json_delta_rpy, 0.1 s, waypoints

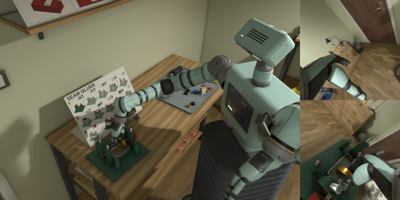R 560 -196 86, -21 -15 -97, 77 58 -26, 11, tips 11 28 104, 15 52 105, 3 52 105. L 318 391 476, 0 0 -100, -94 -34 0, 81, tips 13 10 103, 18 -89 104, 3 -90 105. Base. Camera 608 659 992, -18 -77 -61, -97 23 0

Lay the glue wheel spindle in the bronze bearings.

{"right": {"position": {"x": -0.9, "y": 0.2, "z": -1.5}, "rotation": {"roll": -0.2, "pitch": 0.2, "yaw": 0.1}, "grip": 0.00, "thumb": {"thumb_x": 2.7, "thumb_y": 28.1, "thumb_z": -13.0}, "index": {"index_x": 1.3, "index_y": -16.9, "index_z": -6.8}, "middle": {"middle_x": 1.4, "middle_y": -10.2, "middle_z": -4.4}}, "left": {"position": {"x": -0.2, "y": 0.3, "z": 0.0}}, "base": {"forward": 0.0, "left": 0.2, "turn_left": 0.1}}
